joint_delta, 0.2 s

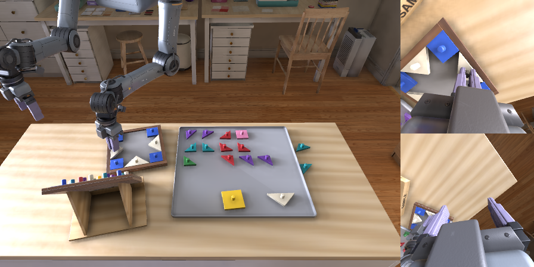R joints 35 -10 -20 74 10 -110 22, 581 -50 209, 0 0 -100, -16 -99 0, 94. L joints 7 0 -13 89 32 -92 -27, 479 199 43, 7 -1 -100, -13 -99 0, 12. Torso joints 643. Camera 952 838 788, -64 -34 -69, -45 89 -1

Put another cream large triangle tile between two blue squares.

L502496501492499506500488
